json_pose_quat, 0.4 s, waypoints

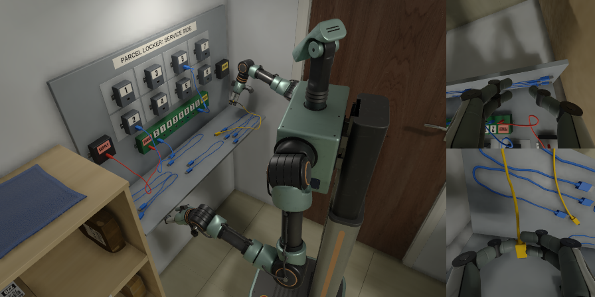R 554 -584 931, 31 8 -95, -9 99 5, 7, tips 0 -14 129, 12 7 130, -12 14 130. L 508 212 877, 74 -31 -59, 47 87 14, 26, tips 0 22 145, 12 -22 147, -12 -21 146. Base. Camera -24 870 1849, 32 -71 -62, -93 -38 -5
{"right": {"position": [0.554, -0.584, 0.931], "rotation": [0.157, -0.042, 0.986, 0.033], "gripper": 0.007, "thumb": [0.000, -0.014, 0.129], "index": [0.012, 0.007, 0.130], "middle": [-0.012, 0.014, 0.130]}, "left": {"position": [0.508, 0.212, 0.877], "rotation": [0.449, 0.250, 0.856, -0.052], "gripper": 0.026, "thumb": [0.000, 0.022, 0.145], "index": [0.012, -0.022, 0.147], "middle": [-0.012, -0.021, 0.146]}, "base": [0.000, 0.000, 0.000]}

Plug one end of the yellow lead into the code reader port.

{"right": {"position": [0.514, -0.581, 1.005], "rotation": [0.148, 0.090, 0.984, 0.049], "gripper": 0.000, "thumb": [0.000, 0.006, 0.114], "index": [0.012, -0.010, 0.119], "middle": [-0.012, -0.004, 0.120]}, "left": {"position": [0.507, 0.212, 0.877], "rotation": [0.450, 0.250, 0.856, -0.052], "index": [0.012, -0.022, 0.146]}}
